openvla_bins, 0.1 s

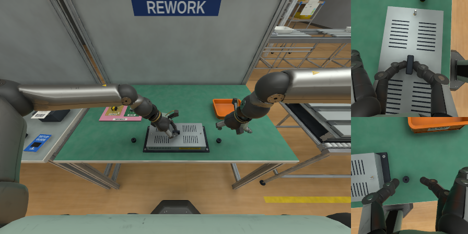R 252 54 576, 4 37 93, 100 -1 -4, 44, tips 0 -31 145, 23 100 131, 0 30 147, -23 102 129. L -1 77 620, 56 51 66, 4 78 -63, 8, tips 0 14 144, 23 -99 133, 0 -11 146, -23 -99 132. Base. Head 0 48. Camera 582, 0 -67 -75

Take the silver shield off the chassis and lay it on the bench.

128 128 128 128 128 128 89 128 128 128 128 128 128 128 128 128 128 128 128 128 127 127 128 128 128 0 128 127 128 128 130 130 128 129 128 128 130 130 128 128 128 128 128
